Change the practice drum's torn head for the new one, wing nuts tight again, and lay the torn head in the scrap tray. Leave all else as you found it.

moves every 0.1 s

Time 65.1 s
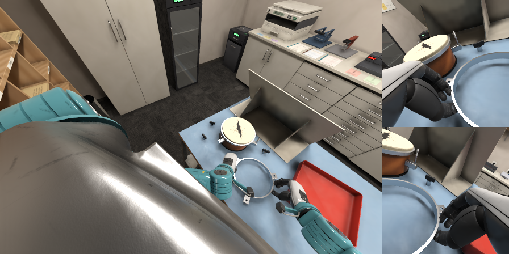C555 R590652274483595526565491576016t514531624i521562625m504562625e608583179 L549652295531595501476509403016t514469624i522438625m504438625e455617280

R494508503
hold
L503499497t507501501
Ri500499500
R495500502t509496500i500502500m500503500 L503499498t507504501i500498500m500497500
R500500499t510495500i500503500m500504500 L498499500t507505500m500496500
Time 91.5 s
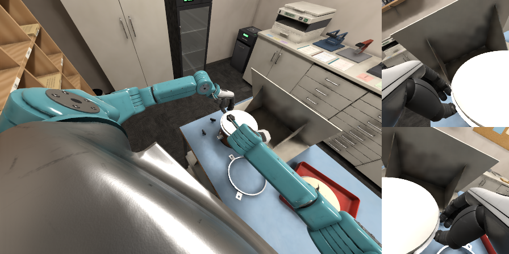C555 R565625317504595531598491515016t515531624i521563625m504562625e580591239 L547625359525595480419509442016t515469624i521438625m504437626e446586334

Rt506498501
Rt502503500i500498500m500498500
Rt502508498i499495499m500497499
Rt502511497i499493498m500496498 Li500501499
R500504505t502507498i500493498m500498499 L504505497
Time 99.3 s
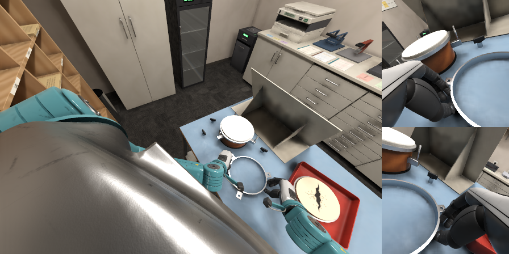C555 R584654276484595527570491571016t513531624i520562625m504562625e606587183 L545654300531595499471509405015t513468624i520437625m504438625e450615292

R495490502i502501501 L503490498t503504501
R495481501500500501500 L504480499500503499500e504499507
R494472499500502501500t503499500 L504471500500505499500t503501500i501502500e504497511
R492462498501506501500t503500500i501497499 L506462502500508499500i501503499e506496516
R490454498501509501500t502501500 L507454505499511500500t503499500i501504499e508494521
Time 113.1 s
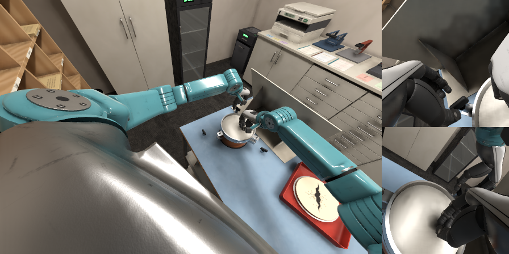C555 R566634340500600501490499599003t516540621i521556623m505560623e588575247 L566629374502600502422503438035t515481624i521431625m504431625e476583334

L516501511497498504500t500495500
L520501504499498501500t500493500
L520500493500498500500t501491500
L515500483500497499500t503491499
L503501478500497499500e493507499
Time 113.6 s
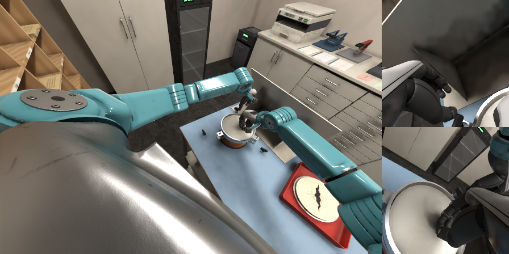C555 R565634340499600500490500599003t516540621i521556623m505560623e588575247 L573629371500600500424500435025t512472624i521431625m504431625e486580332

L490503478500498500500t505498500
L481503488500498501500t504502501
L477503500500497501500t503504501
L480502512500497500500t501506501
L486502520500498500500t499507501
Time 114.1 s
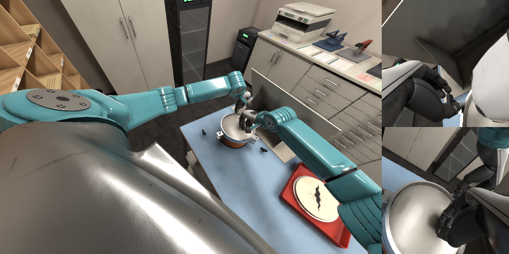C555 R565634340499600501490499599004t516540621i521556623m505560623e588575247 L564629369500600500427500432025t521471624i521431625m504431625e476584334

L497502524500498500500t496507501
L508501524500498500500t494505501
L518500515500498500500t494500500
L523500505500498500500t495497499
L522501493500497500500t497494499
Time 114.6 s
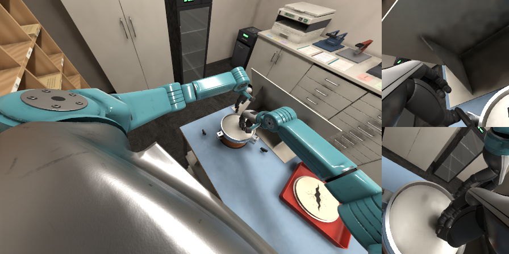C555 R565634340500600501490499599004t516540621i521556623m505560623e588575247 L570629376499600500430499429035t511481625i521431625m504431625e484580333

L517501484t501493499
L506501478500498499500t504493499
L494502477500498500500t507497500
L482503486500497500500t507501501
L477503496500497500500t505504501
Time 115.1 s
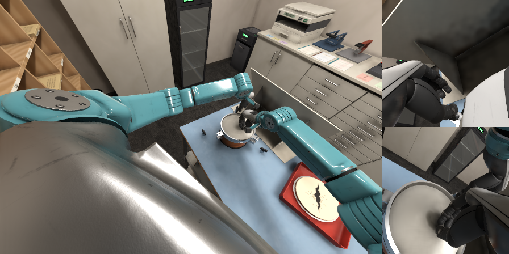C555 R565634340499600501490499599004t516540621i521556623m505561623e588575247 L568629368500600501433501426024t517470623i521431625m504431625e482584332

L479503509t502506501
L484502518499498501500t499506501
L494502523499497501500t497506501e501492506
L505502524500497500500t495504501
L516501517500498500500t494500500
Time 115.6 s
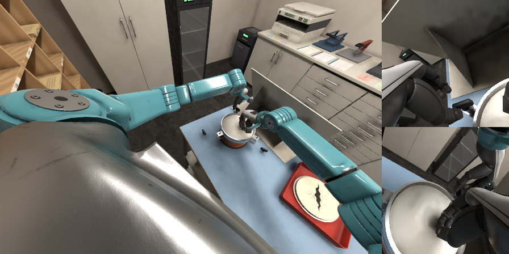C555 R565633340500600501490499599004t516540621i521556623m505561623e588575247 L565630376500600500436500423036t517482625i521431625m504431625e479583334

L522500508500498500500t495496499
L523500496501498500500t497494499
L519500486501498500500t501493499
L508501479500498499500t504493499
L497502476499497499500t506496500
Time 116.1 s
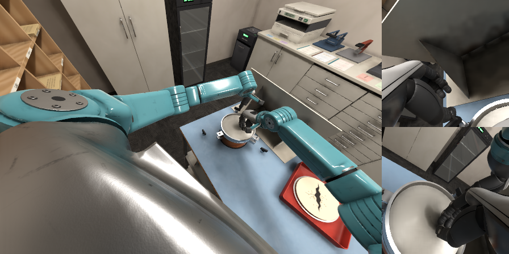C555 R565633340499600501490499599004t516540622i521556623m505561623e588575247 L572629371500600500439500421025t511471623i521431625m504431625e487581331

L485503483500497500500t506501501
L478503494500497501500t504504501
L481503507t502506501
L487502515499498500500t500506501
L493502513t497506501
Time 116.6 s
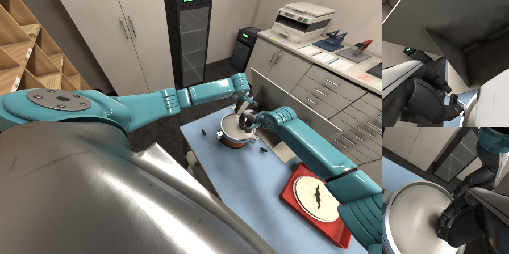C555 R565633340499600501490499599004t516540621i521556623m505561623e588575247 L564629371500600500442500418030t521476624i521431625m504431625e479585332

L497502508t495503501
Lt494501500
Lt494498500
Lt494497499
Lt494496499
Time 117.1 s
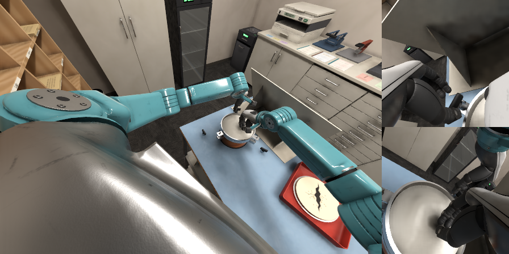C555 R565633340499600501490499599004t516540621i521556623m505561623e588575247 L563630372500600500442500418033t516479625i521431625m504431625e479585332

Lt495496499
Lt496496499
Lt497495499
Lt498495499
Lt499495499
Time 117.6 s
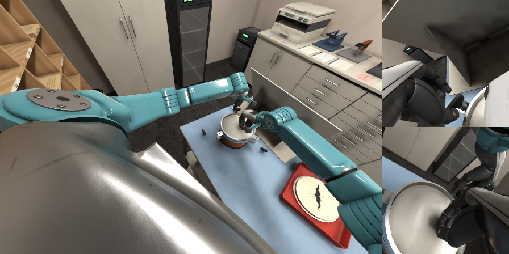C555 R565633340500600501490499599004t516540621i521556623m505561623e588575247 L563630372500600500442500418031t513477624i521431625m504431625e479585332

hold
L500500501t501498500i500504500m501505500
L499499497t502499500i500510500m501510500
L499499494t502496500i500501500m500501500
L499500494t502481496i500509497m500504498
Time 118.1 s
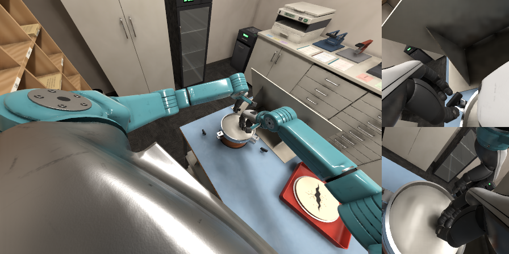C555 R565633340500600501490499599004t516540621i521556623m505561623e588575247 L563629370500600500442500418023t515474624i521437625m504436625e478585332

L499501496500506500500t504466488i499517493m500508496
L500501498500520500500t500500501i500503500m500505500
L502500501500534500500t500509502i500493502e487488512
L504500502500543500500t500501501i501498501m500497502
L503501502499547500500t502478492i500512495m500505497
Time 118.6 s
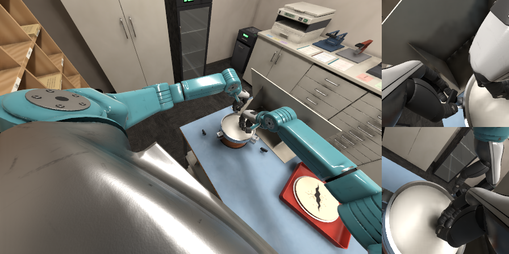C555 R565634340500600501490499599004t516540621i521556623m505561623e588575247 L563630369499600500410500456013t516468624i521439625m504440625e473582336

L503501502499547500500t504462482i499524490m500511495
L503500503499545499500t505460478i499528487m501513494
L504500502500541499500t503463479
L505500501500537499500t501465480i498529486
L505499500500532500500t498468483i500527487m500501500
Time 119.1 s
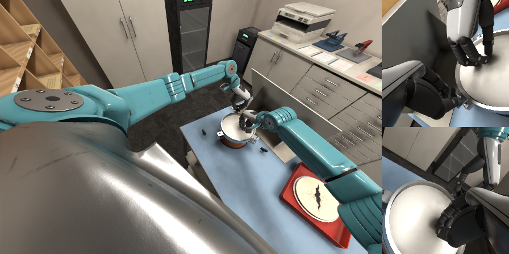C555 R566634340500600501490499599004t516540621i521556623m505561623e588575247 L563630370500600500404500527001t523462623i520439625m505453619e483574337

L505499498499521500500t495472486i501523490m499499501
Lt492476489i500521492m499497502
Lt490479492i501517494m500496503
Lt489484494i503515495m500495503
Lt486487495i501513496m500496502
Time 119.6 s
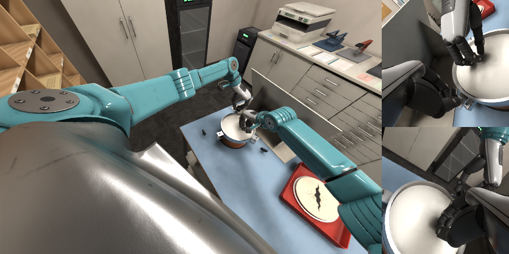C555 R565634340500600500490499599004t516539622i521556623m505561623e588575247 L564629369500600500408500538004t525463623i519440625m505449622e491570335

L501500499500494501500t493493498i501506498m500499500
L501501499500482501500t500499499i500499500m500503498
L500501499500472500500t500500499m500502498
L500501499500467500500t501500499i500497500m500500499
L499499499499462500500t501501499i500497500m500498500
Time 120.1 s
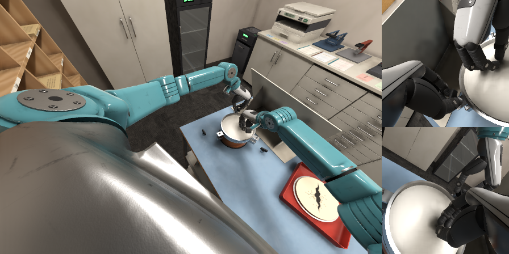C555 R565634340499600501490499599004t516539622i521556623m505561623e588575247 L564629369499600500400499497006t525464623i520438625m505449621e479577338

L498495500500462499500t500502500i500496500m500497501e476513500
L494484498500475499500t496505501m500492502
L487476495i501499500m500492502
L471481487499497500500t496503501i501501500m500493501
L455493479t496502501m500495502
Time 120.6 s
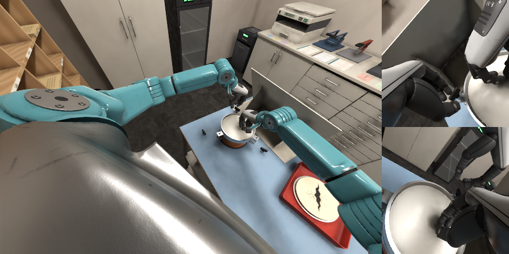C555 R565633340499600501490499599004t516539622i521556623m505561623e588575247 L554621365500600500406500467017t521469624i521436625m504439623e465579339

L445499475499499500500t495501500
L442501474499499500500t496501500m500498501
L442501473499499501500t497501500m500499501
L445505473499499501500
L453520477499499501500
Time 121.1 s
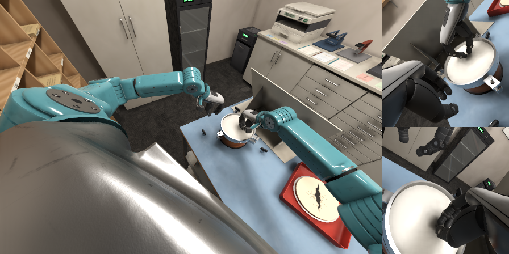C555 R565633340499600501490499599004t516539622i521556623m505561623e588575247 L525622351500600501407501464019t516471624i521436625m504437625e433576337

L464534483499499501500m500499500
L480544491499499501500t499500500
L493545498499499500500e497511492
L500539501
L501528501
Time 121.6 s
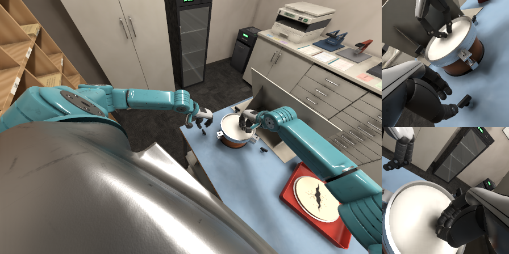C555 R565633340499600501490499599004t516539622i521556623m505561623e588575247 L518642347500600500407500463020t515471624i521436625m504436625e424579331

L500515501
L500506501
hold
hold
L501502500500499500500
L504507496500494500500
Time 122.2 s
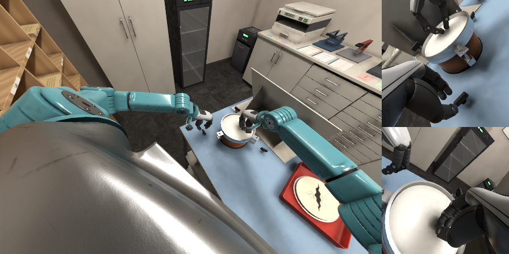C555 R565633340499600501490499599004t516539622i521556623m505561623e588575247 L518644347500600500407500463020t515471624i521436625m504436625e425580330

L506513492500489500500
L505514494500491500500
L502513498
L500508501
L501504501
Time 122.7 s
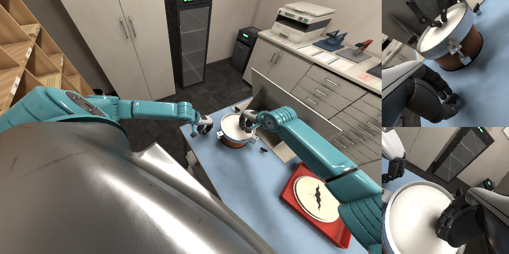C555 R565633340500600501490499599004t516539622i521556623m505561623e588575247 L519650344500600500412500453020t515471624i521436625m504436625e427586327

hold
hold
hold
Lt500496500i500504500m500505500
hold
Lt500496500i500504500m500505500
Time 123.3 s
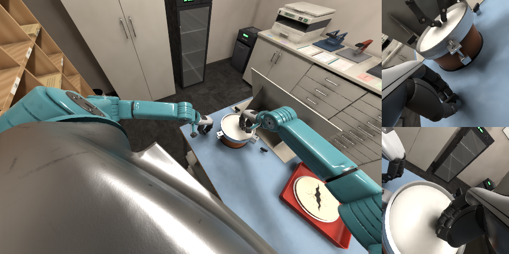C555 R565633340499600501490499599004t516539622i521556623m505561623e588575247 L519650344500600500412500453013t515468624i521440625m504440625e427586327

Lt500496500i500504500m500505500
Li501504500m500505500
Lt500497500i500505500m500505500
Lt500496500i500505500m500505500
Lt500499500i500501500m500501500
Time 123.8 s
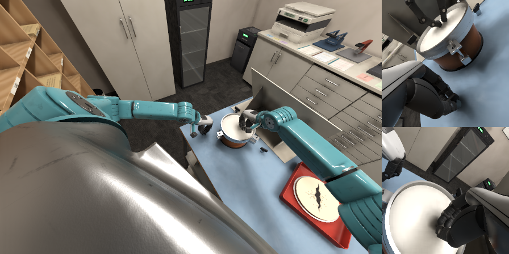C555 R565633340499600501490499599004t516539622i521556623m505561623e588575247 L519650345500600500412500453005t515465625i521444626m504445626e427586327

Lt501490497i500505498m500503498
Lt502481492i499511494m500505496
Lt503475489i499516493m500508495
Li499515493
Lt502477490i499516493m501509496
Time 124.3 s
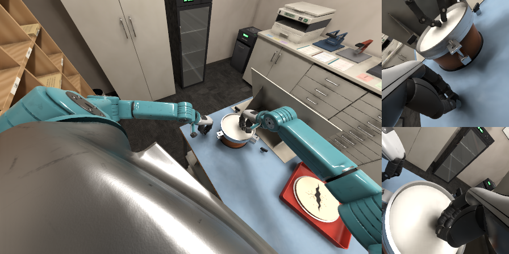C555 R565633340500600501490499599004t516539622i521556623m505561623e588575247 L519650345500600500412500453002t516462624i522445625m504445625e427586327

Lm501509496
hold
hold
hold
hold
L500495501
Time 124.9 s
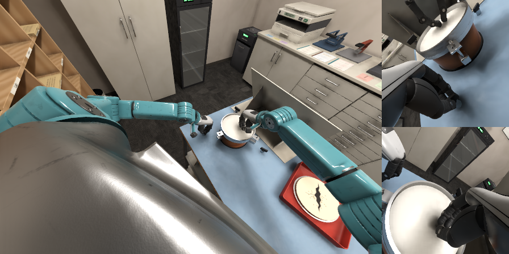C555 R565633340499600501490499599004t516539622i521556623m505561623e588575247 L519650344500600500412500453002t516462624i523445625m505445625e427586327

L500487501
L501476501
L501468501500501500500
L500460501501502499500
L500453501501503498500
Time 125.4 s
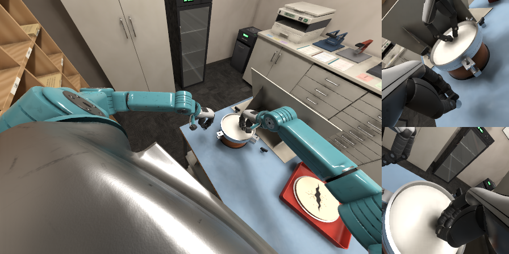C555 R565633340499600501490499599004t516539622i521556623m505561623e588575247 L519634345502600501411502454002t516462624i523445625m505445625e425581330

L508454496500503498500
L522463488500503498500
L531477481501503498500
L534491479
L530500481500502499500
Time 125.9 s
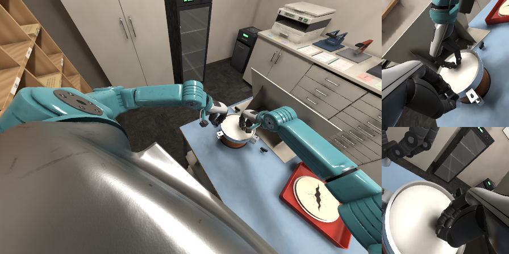C555 R565633340500600501490499599004t516539622i521556623m505561623e588575247 L532620336505600502409505459002t516462624i523445625m505445625e433582333

L524503486e524512499
L515504492500501499500
L507502497
hold
hold
hold
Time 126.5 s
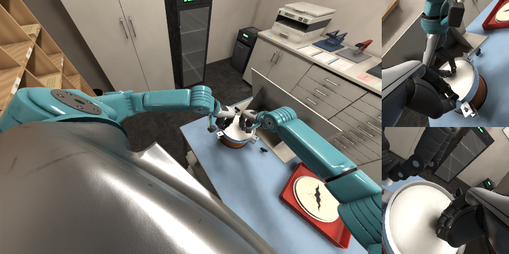C555 R565634340499600501490499599004t516539622i521556623m505561623e588575247 L537621333506600503409506460002t516462624i523445625m505445625e440586333

L500506501
L499512500t503477490m500510495
L499514500
L500513501
L501514501
